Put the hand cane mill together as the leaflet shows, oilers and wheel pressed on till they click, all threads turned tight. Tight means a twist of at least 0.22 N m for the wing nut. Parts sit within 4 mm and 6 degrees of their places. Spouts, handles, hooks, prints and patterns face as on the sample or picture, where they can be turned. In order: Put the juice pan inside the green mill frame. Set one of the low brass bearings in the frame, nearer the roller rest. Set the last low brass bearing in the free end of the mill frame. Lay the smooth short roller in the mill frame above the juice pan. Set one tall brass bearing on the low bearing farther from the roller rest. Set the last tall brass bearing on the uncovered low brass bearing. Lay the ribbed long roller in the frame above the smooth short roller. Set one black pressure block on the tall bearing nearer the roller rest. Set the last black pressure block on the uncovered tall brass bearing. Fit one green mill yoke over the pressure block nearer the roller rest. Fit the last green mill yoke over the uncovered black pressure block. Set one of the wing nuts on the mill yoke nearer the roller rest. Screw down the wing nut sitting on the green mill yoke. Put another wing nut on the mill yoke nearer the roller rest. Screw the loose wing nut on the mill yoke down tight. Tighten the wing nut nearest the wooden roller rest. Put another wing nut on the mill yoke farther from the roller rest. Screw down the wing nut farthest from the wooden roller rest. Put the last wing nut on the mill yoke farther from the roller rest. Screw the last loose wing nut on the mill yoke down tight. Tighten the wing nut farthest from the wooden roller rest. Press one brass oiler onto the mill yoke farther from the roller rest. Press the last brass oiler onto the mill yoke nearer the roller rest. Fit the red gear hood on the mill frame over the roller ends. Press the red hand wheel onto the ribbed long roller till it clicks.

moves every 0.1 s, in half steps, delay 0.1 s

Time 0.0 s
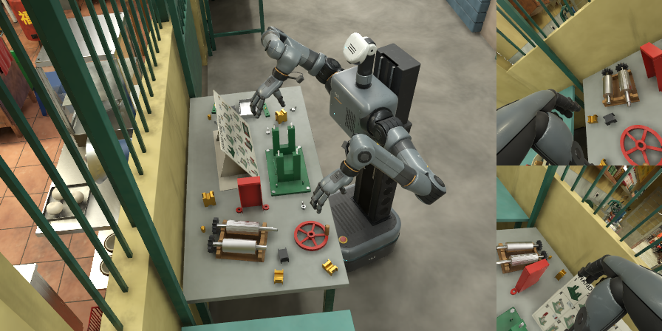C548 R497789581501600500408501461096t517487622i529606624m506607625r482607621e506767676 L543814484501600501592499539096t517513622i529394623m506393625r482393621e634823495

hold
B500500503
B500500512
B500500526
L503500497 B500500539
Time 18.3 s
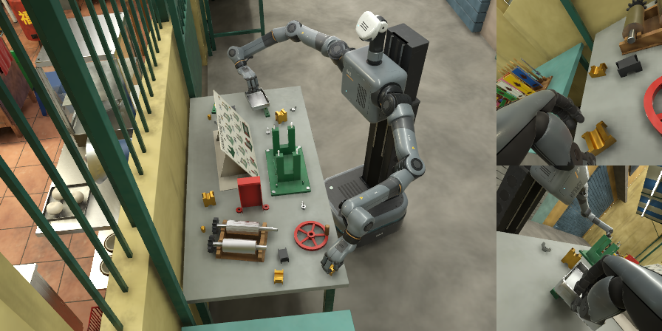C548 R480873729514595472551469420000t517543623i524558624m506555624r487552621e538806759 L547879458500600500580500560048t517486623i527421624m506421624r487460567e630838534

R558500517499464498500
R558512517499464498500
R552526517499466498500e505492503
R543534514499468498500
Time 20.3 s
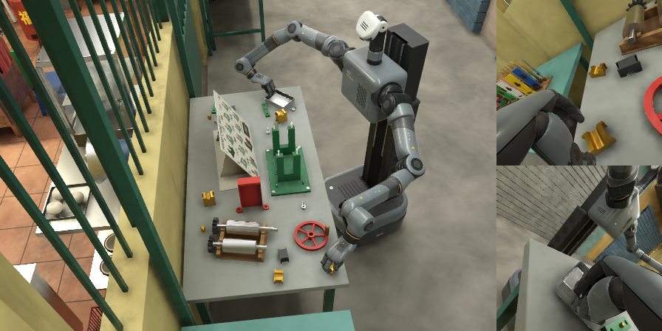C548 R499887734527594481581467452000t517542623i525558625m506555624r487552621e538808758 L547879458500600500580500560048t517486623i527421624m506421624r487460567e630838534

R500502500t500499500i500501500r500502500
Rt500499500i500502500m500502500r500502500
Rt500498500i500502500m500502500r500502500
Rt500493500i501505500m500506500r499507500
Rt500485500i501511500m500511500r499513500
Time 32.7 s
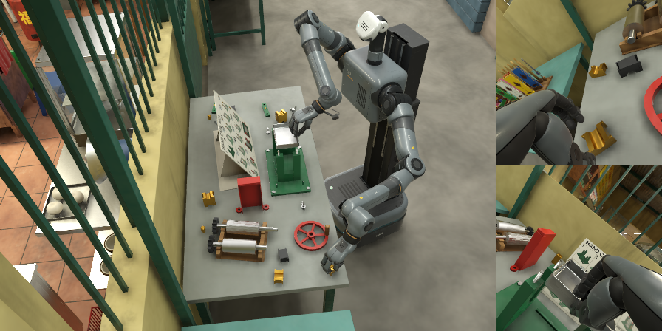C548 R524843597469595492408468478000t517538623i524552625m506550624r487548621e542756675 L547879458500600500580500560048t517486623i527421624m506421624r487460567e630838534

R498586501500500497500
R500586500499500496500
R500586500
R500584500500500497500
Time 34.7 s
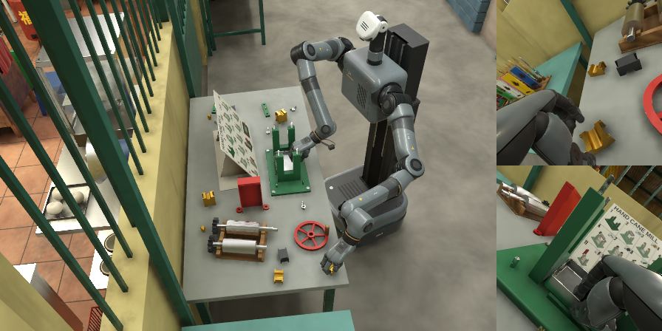C548 R523884597471595492407470479000t517537623i524552625m506550624r487547620e537778658 L546883458500600500580500560048t517486623i527421624m506421624r487460567e629840534

Rt505530486 L498534501
Rt505529486 L498528501
L500522500
L500514500
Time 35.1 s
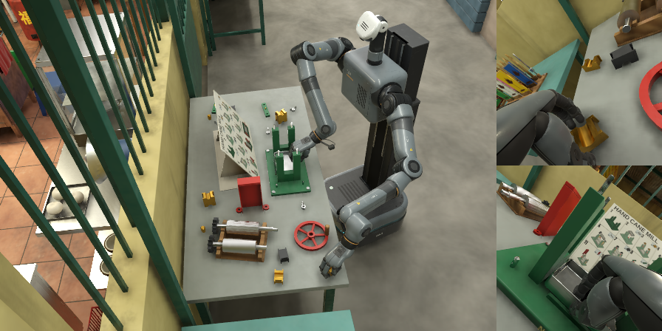C548 R523884597471595492407470479000t517537623i524552625m506550624r487547620e537778658 L546889458500600499580500560048t517486623i527421624m506421624r487460567e628842535

hold
hold
Rt503522491i499484493m500496498r500497498 Lt500497500i500503500m500502500
Rt501508498i500494498m500499499r500499500 Lt500495500i500505500m500504500
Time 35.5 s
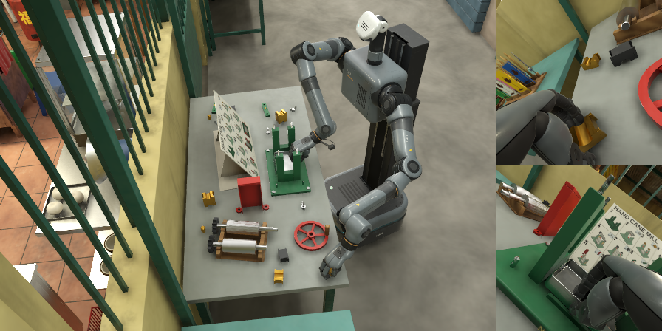C548 R523884597471595492407470479000t517537623i524552625m506550624r487547620e537778658 L546890458500600499580500560048t517486623i526421624m506421624r487460567e628842536

Rt500499500i500501500m500501500r500501500 L500500500t500495500m500504500
Rt500499500m500501500r500501500 Lt500496500i500505500m500504500
Rt500498500i500501500m500501500r500502499 Lt500496500i500504500m500504500
Rt500497500i500501500m500502500r500502500 Lt500496500i500504500m500504500
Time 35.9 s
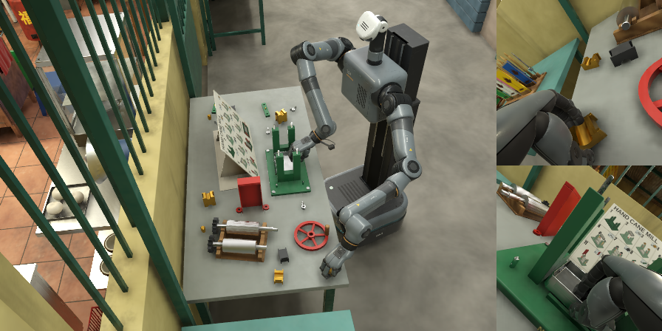C548 R523884597471595492407470479001t517536623i524555626m506552625r487550621e537778658 L546890458500600499580500560036t517480624i526428624m506427624r487460567e628842535

Rt500494500i501506499m500507500r499506499 Lt500496500i500504500m500504500
Rt500489500i501515499m500512499r499509500 Lt500496500i500499500m500504500
R500502500t499488501i501509499m500510500r499510500 Lt500501500m500504500
Rt499489501r499509501 Lt500489498i500506499m500504499r500500499
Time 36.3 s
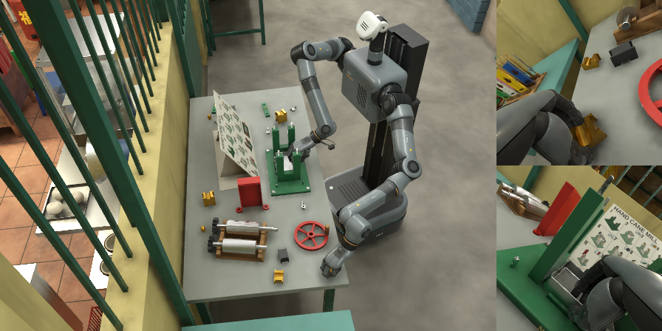C548 R524884597471595492407470478020t517527623i525566625m506563624r486559620e537778657 L545890458500600499580500560032t517478624i526428625m506430625r487460567e628842535

Rt499498501i500499500 Lt502477494i499512498m500509497r500500497
Rt500504500i500499500 Lt503467489i499516496m500513495
R500498500t500506500i500499500 L500498500t503469489r500500497
R500490500 L500490500t504468488i499517495m500516494r500500497
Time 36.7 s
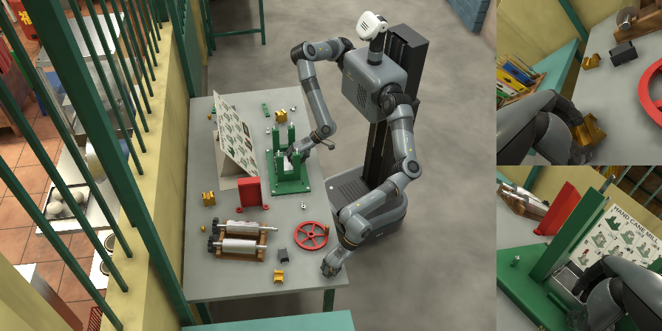C548 R524884597471595492407470478021t517527623i525565625m506564624r486564621e537778657 L546890458500600499580500560028t516475623i526430624m506430624r487460563e628842535

R503478500 L500474500500496500500t504469489r500500497
R507462502t500501500 L500446500500486500500r500500497
R512450505500502500500 L501422502500478500500
R526444510500510497500 L500420503500478500500r500499497
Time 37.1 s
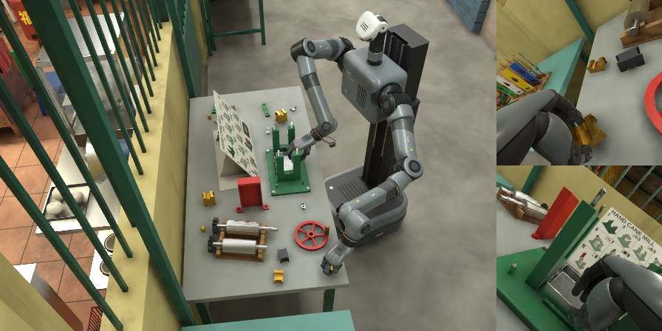C548 R524878597471595492407470479019t517529623i525564625m506564624r486564621e537775659 L546883457500600500576500565028t516475623i526431624m506431624r487460560e629841535

R545444514499516493500 L500440503501482502500e504478492
R563454521498522491500 L500468500501490502500e503486495
R577468528500528490500 Lr500499499e502494499
R578480532500528490500
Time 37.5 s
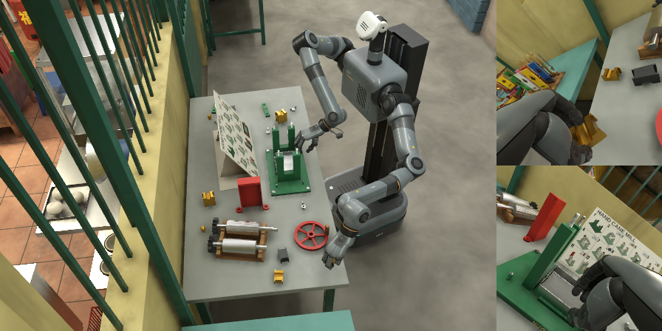C548 R538867601476597496403476495019t517529623i525564625m506564624r486564621e540767662 L546873458500600500568500573028t516475623i526431624m506431624r487458558e630837533

R571486533498524491500
R553492527499518493500
R532494517501514494500
R516496510
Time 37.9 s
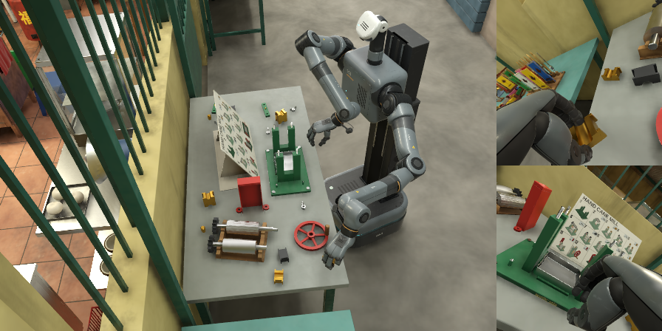C548 R549864606480598498402480508019t517529623i525564625m506564624r486564621e542767660 L546873458500600500568500573028t516475623i526431624m506431624r487458557e630837533

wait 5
L501496502
hold
hold
hold
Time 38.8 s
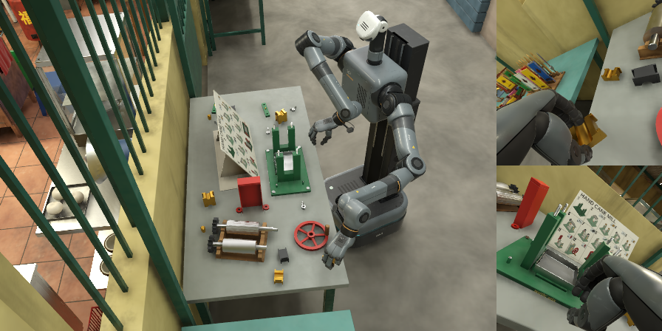C548 R550864607481598499402481510019t517529623i525564625m506564624r486564621e542767660 L546872458500600500568500573028t516475623i526431624m506431624r487458557e630837533

B500500503
Lt505469488r500499499 B500500513
B500500528
R502500499 B500500543
L506498498 B500500555
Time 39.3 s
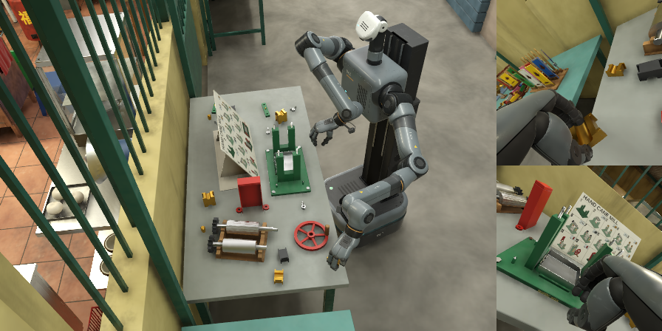C548 R553864603481598497402481505019t517529623i525564625m506564624r486564621e543767654 L556872454500600500565500576027t517475623i526430624m506431624r486457556e639837534

R504500499 B500500564
L506496501 B500500570
B500500573
B500500574
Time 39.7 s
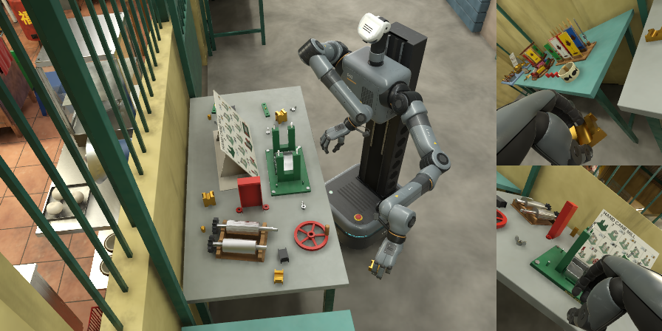C548 R564864592482598495402481488019t517529623i525564625m506564624r486564621e545767641 L592873445500600500551500586027t517475623i526430624m506431624r486457556e658836537

B500500573
B500500568
B500500561
B500500550
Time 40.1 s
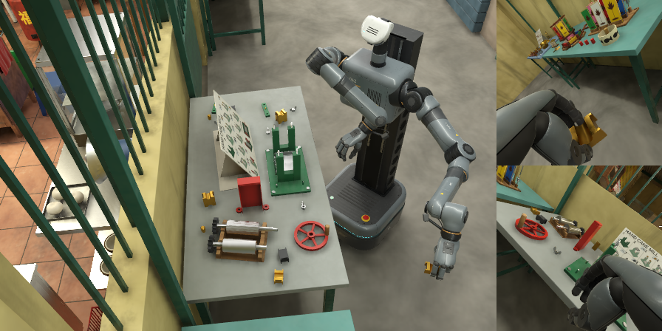C548 R583864578483598490408481465019t517529623i525564625m506564624r486564621e553767620 L646873443500600500529500596027t517475623i526430624m506431624r486457556e690836550

L496496501 B500500538
B500500524
L493498501 B499500510
R496500501499500498500 L493498501 B491500501
